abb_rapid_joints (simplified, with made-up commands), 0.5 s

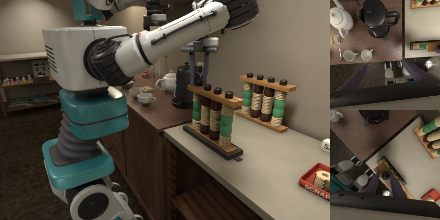R joints 120 37 -102 105 114 -90 28, 419 -145 224, 0 0 -100, 61 -79 0, 37. L joints 127 35 -96 99 123 -100 66, 400 141 314, 0 0 -100, 0 -100 0, 128. Torso joints 347. Base. Camera -153 -771 443, 51 78 -37, 83 -56 -2
T_ROB_R: MoveAbsJ [119.6,36.8,-102.4,105.1,114.0,-89.6,27.9], v10, fine, tool0;
T_ROB_R: g_MoveTo 36.7;
T_ROB_L: MoveAbsJ [127.0,34.7,-96.1,99.2,122.5,-100.0,65.8], v10, fine, tool0;
T_ROB_L: g_MoveTo 128.0;
Set_torso [347.0];
Set_base [0.0,0.0,0.0];

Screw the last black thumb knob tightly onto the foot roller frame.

T_ROB_R: MoveAbsJ [113.6,37.6,-95.0,104.9,110.6,-94.3,-36.9], v60, fine, tool0;
Set_base [-0.2,0.0,0.0];
